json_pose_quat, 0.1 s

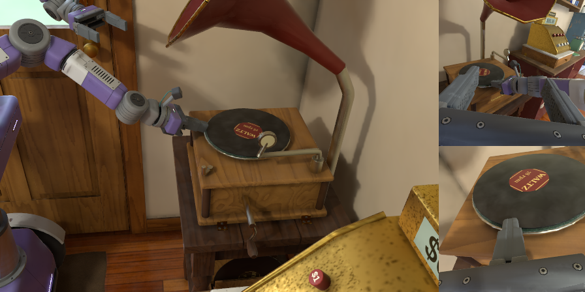R 688 18 26, 88 18 -44, 20 -98 0, 0. L 437 191 252, 70 -71 -7, -71 -70 -3, 94. Camera 540 -1061 772, 15 79 -60, 99 -15 5
{"right": {"position": [0.688, 0.018, 0.026], "rotation": [0.052, -0.843, -0.086, -0.528], "gripper": 0.000}, "left": {"position": [0.437, 0.191, 0.252], "rotation": [0.251, 0.670, -0.291, 0.635], "gripper": 0.094}}

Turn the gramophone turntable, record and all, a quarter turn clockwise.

{"right": {"position": [0.702, 0.046, 0.024], "rotation": [0.059, -0.842, -0.098, -0.527]}, "left": {"position": [0.439, 0.191, 0.251], "rotation": [0.251, 0.671, -0.291, 0.634]}}
